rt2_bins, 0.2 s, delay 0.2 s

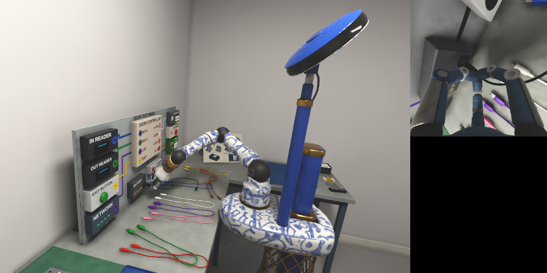R 633 15 73, 60 -3 -80, -80 4 -60, 0, tips 0 -8 132, 9 1 135, -8 2 135. Base. Camera 137 1055 663, 19 -95 -24, -97 -22 8

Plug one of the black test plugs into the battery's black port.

0 131 129 127 128 128 128 247 128 128 128 128 128 128 128 128 128 128 128 128
